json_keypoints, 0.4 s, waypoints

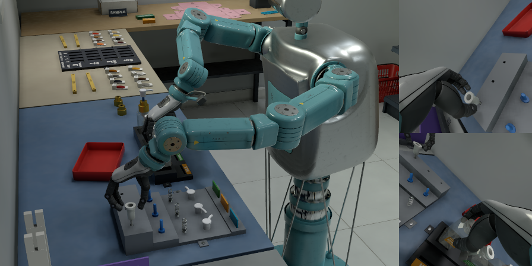R 552 53 124, -1 0 -100, 100 0 -1, 40, tips 15 19 124, 24 74 126, 7 74 125. L 704 364 122, 0 0 -100, -94 34 0, 35, tips 15 -22 124, 24 -72 125, 7 -72 126. Base. Camera 861 1461 839, -26 -86 -43, -96 29 0
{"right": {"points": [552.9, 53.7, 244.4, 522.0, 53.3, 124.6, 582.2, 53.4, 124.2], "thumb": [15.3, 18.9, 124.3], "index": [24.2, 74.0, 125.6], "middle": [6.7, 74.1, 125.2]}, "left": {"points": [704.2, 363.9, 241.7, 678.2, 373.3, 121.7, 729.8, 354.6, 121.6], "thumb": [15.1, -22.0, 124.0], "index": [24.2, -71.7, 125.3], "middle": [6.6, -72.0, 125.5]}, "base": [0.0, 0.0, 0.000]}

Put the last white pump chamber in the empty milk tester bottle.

{"right": {"points": [552.7, 53.3, 236.4, 529.3, 53.1, 116.5, 574.8, 53.6, 116.3], "thumb": [17.3, 45.0, 118.1], "index": [22.8, 60.6, 123.0], "middle": [6.1, 61.5, 121.6]}, "left": {"points": [704.5, 364.6, 240.7, 678.4, 374.1, 120.8, 730.1, 355.3, 120.7], "thumb": [15.1, -22.1, 124.0], "index": [24.2, -71.2, 125.3], "middle": [6.6, -72.1, 125.5]}, "base": [-0.4, -0.4, 0.000]}
